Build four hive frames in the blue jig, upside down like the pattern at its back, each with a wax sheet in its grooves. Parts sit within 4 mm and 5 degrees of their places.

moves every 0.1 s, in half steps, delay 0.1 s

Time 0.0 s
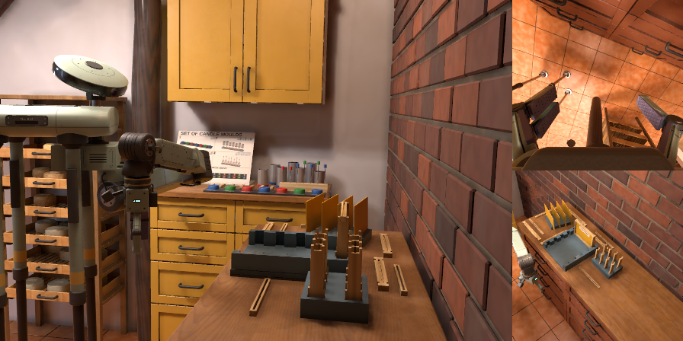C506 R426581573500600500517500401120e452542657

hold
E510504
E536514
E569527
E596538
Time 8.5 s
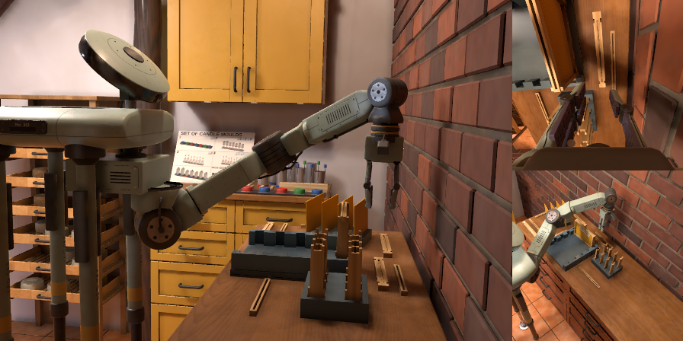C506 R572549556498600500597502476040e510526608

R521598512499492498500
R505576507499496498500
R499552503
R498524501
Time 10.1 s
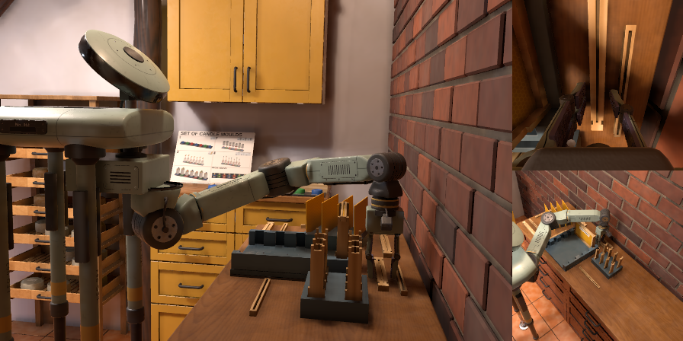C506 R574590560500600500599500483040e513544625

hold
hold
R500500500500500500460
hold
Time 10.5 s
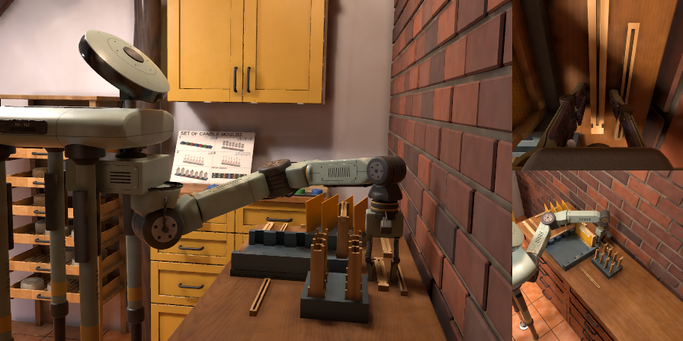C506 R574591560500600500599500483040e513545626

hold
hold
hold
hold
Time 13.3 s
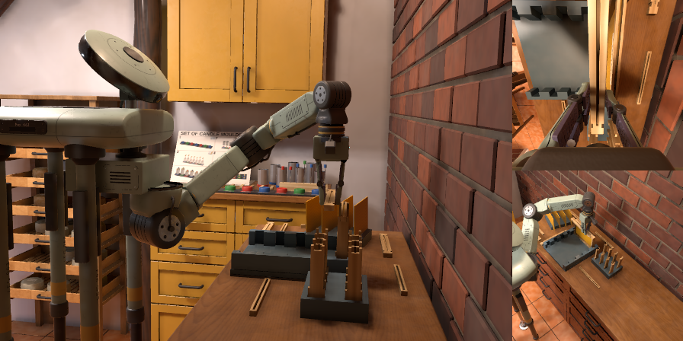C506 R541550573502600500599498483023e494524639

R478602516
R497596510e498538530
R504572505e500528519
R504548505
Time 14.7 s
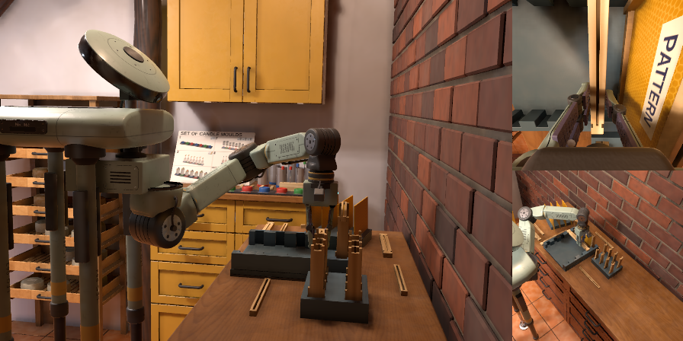C506 R538577577500600500599500483023e491536652

R500510500
R500510500
R500512500
R500510500
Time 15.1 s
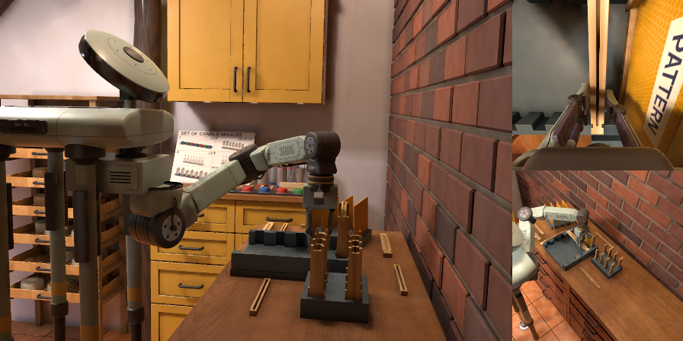C506 R538579577500600500599500483023e492537652

R500510500
R500510500
R500510500
R500510500
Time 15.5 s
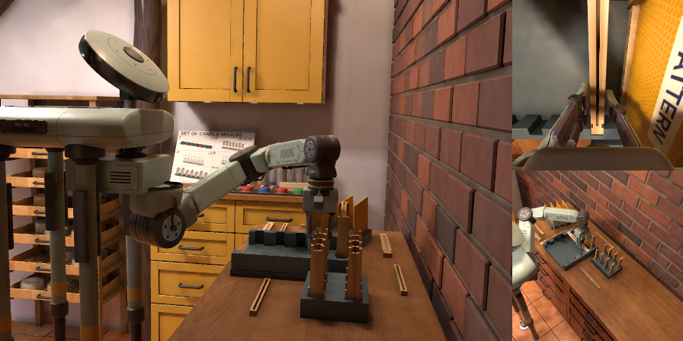C506 R538581577500600500599500483023e492538652

R500510500
R500510500
R500508500
R500508500
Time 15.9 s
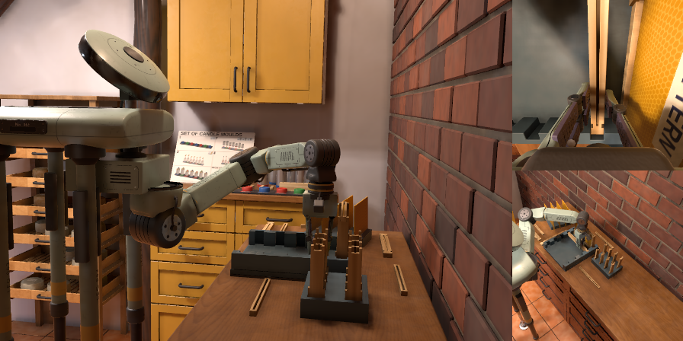C506 R538584577500600500599500483023e492539653

R500510500
R500510500
R500510500
R500510500
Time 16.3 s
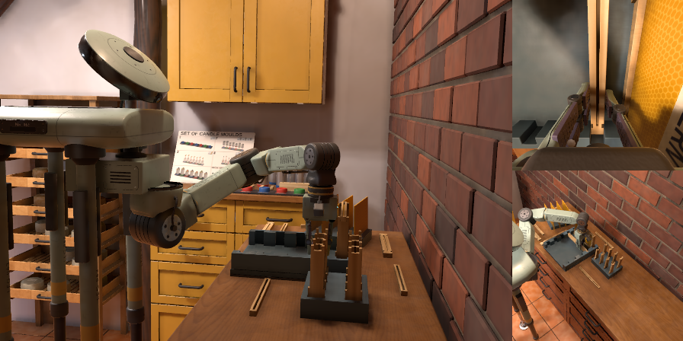C506 R538586577500600500599500483023e492540653

R500508500
hold
hold
R500502500498500501516
hold
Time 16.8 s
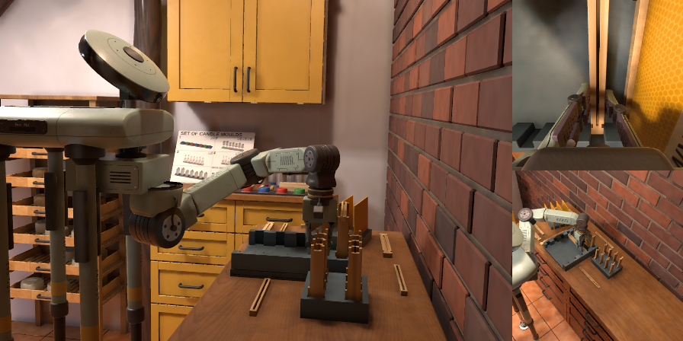C506 R538587577500600500599500483023e492541653

hold
R500500500500500500500
hold
hold
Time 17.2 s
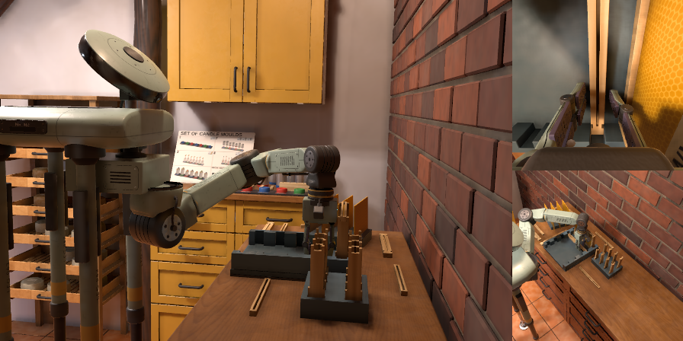C506 R538587577500600500599500483040e492541653

R501496502
R498478511
R494456525
R494428542
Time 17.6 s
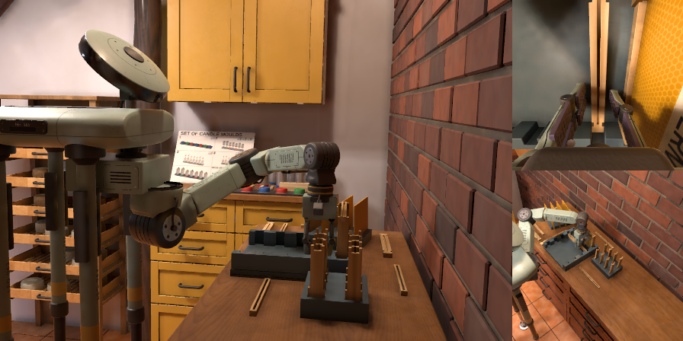C506 R537584578500600500599500483040e491540654

R496408554
R503398563
R513398567501500497500
R533404569
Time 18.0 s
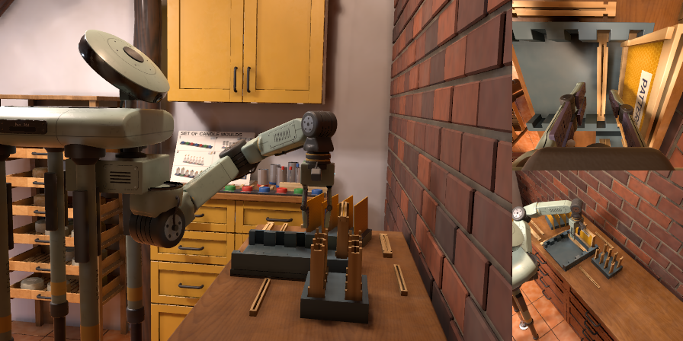C506 R538563591500600499599499483040e484534657

R552416569501500497500
R575440567501500496500
R592466567501500496500
R603498559501500496500
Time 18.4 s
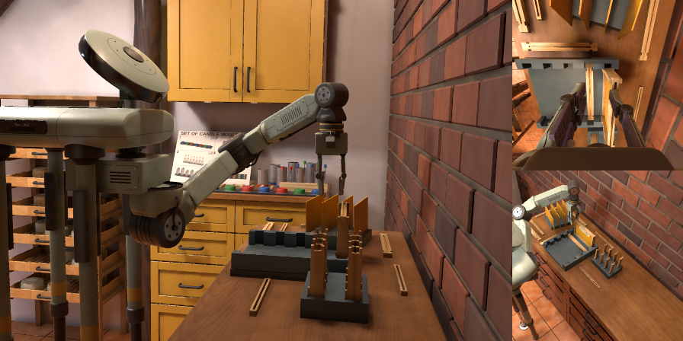C506 R551547606503600499599497483040e484529654

R611524550502500495500
R607552539502500493500
R602572530
R587588531502500493500
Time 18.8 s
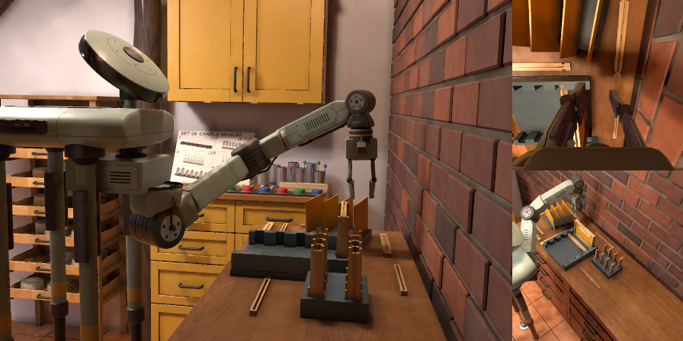C506 R574554616505600498598494483040e494532647

R573598534
R558596539
R543584538
R528564531
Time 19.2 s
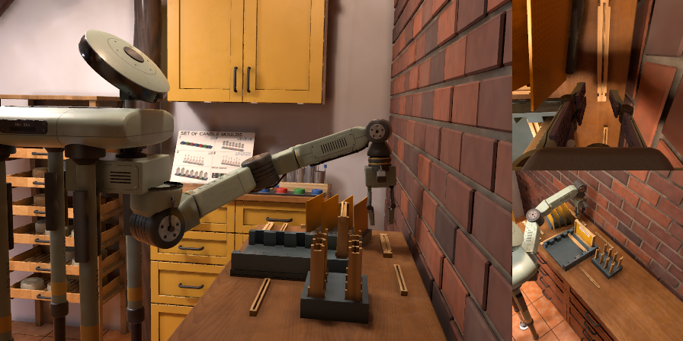C506 R588573624507600498598493483040e501542645

R516544522
R506522511
R503506503
R502500499499500498500
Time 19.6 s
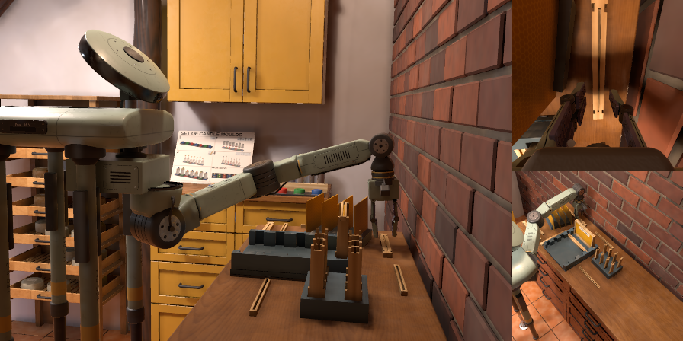C506 R591581628508600499598492483040e502547646

hold
R500506500
R502526499
R504544501
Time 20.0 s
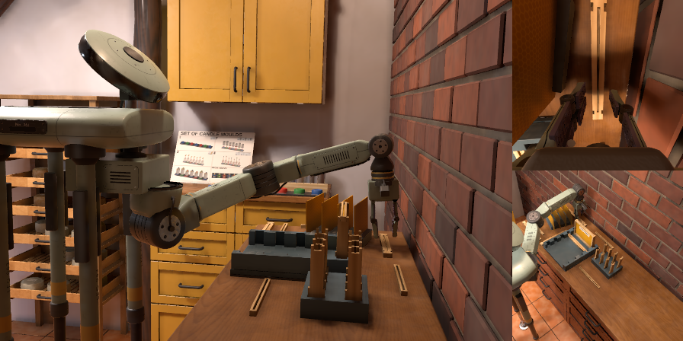C506 R591582628509600498598491483040e502548647

R506544500
R504532499
R502518499
hold
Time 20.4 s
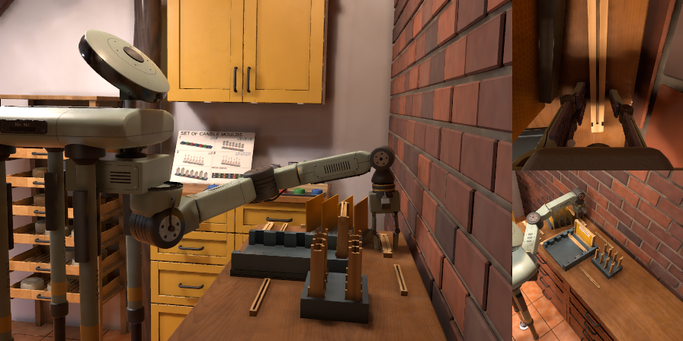C506 R592591628508600498598491483040e502552648

hold
R498500501500500500460
hold
R500500500
hold
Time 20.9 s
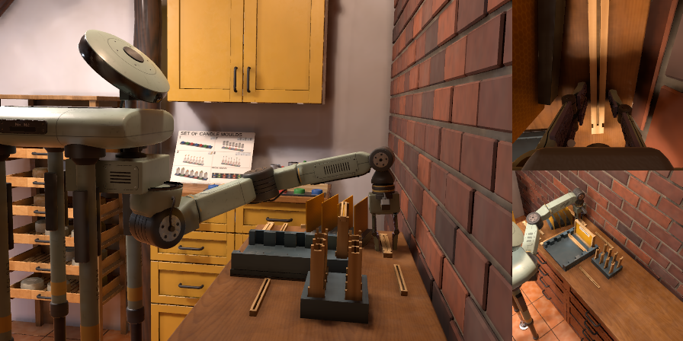C506 R592591628509600498598491483033e502552649

hold
hold
hold
hold
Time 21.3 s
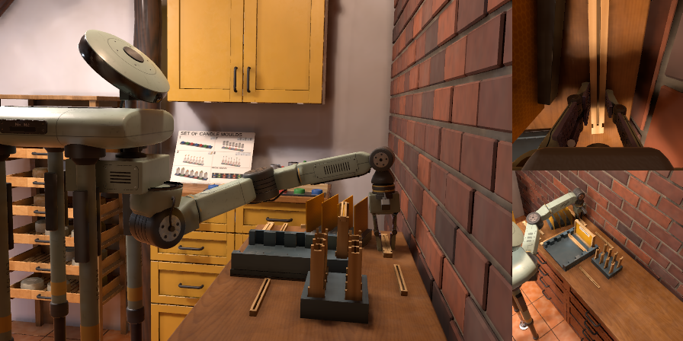C506 R592591628509600498598491483024e502552648

R500490500
R498472501
R496456501
R496450501
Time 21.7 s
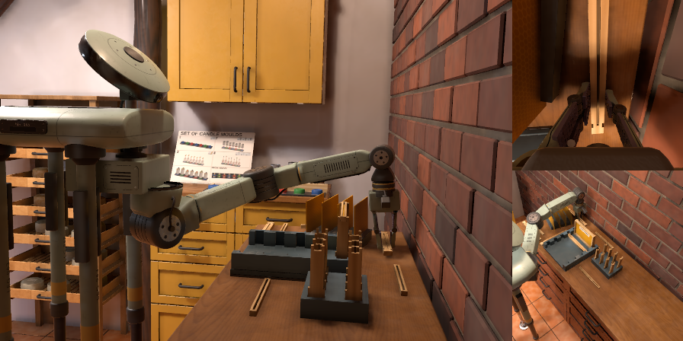C506 R592588628508600498598491483024e502551648

R496462499
R499482498
hold
R500500500
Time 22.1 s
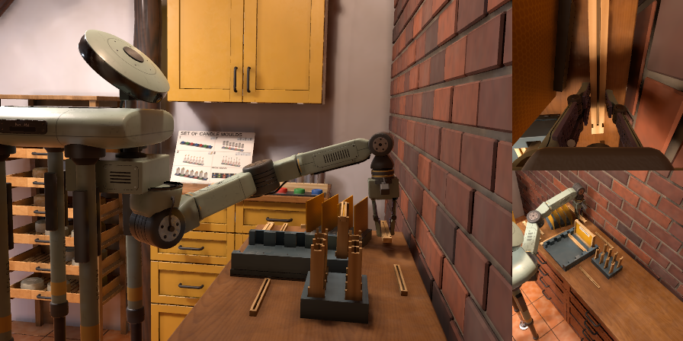C506 R591580628509600498598491483024e502547646

hold
hold
R496478489
R489452474
R475424458
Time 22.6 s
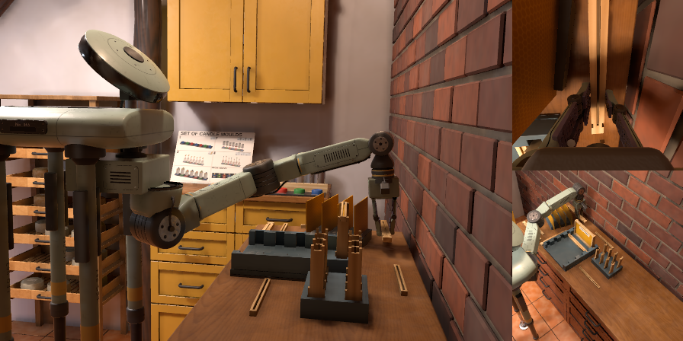C506 R591579627508600498598491483024e502546646

R460408446
R443404442
R425412444
R407430446
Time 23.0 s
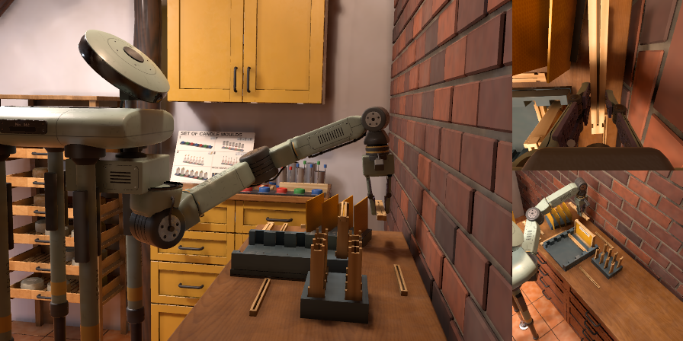C506 R583560616509600499598491483024e499536644

R395446448
R387468444
R386490443499500504500
R390518439
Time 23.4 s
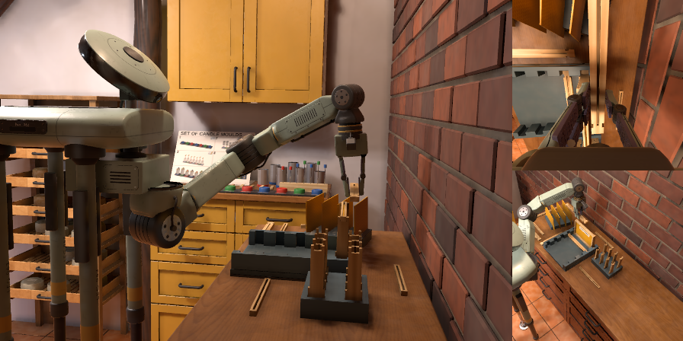C506 R561548604510599499598490483024e489530650

R398544439
R408566439
R420578441
R430582446
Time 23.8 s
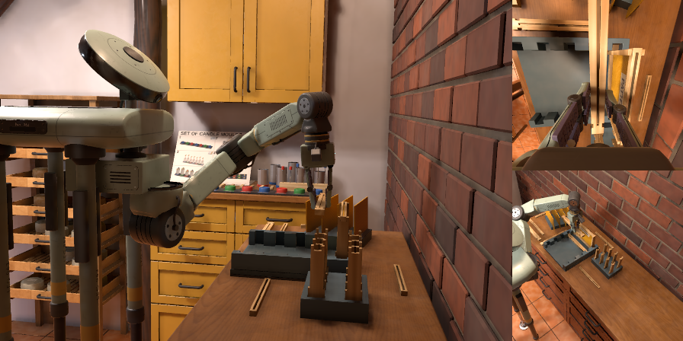C506 R538556591509600500598491483024e482531657

R441580453
R456564465
R473540478
R488520489
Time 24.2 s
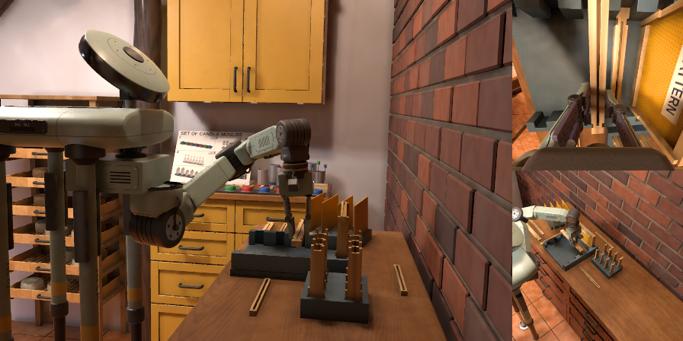C506 R525573581509600500598491483024e481535659

hold
hold
hold
hold
R501502502499500498500
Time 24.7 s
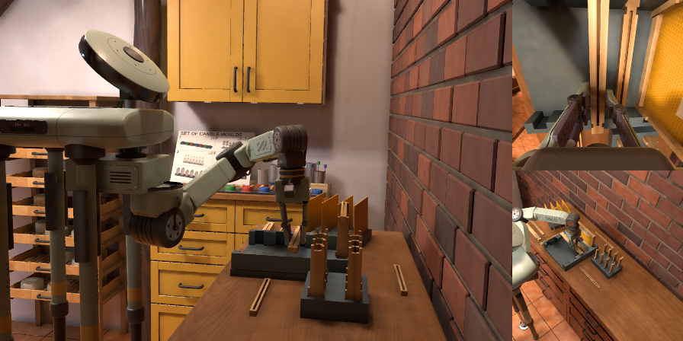C506 R523575579508600499598492483024e482536660

R501504502499500496500
R499508503
R498510501
R500510500
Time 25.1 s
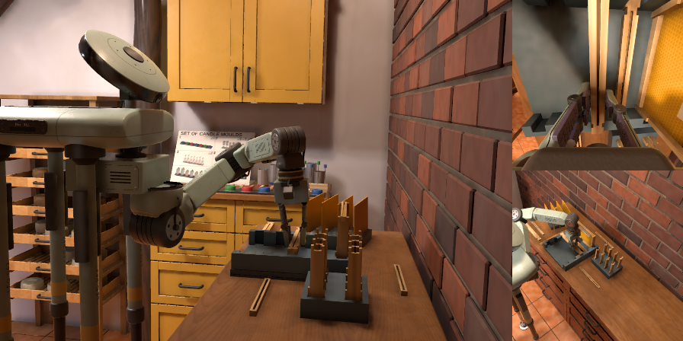C506 R523576580510600498598490483024e481537661

R502510499
R500510500
R500512500
R500510500
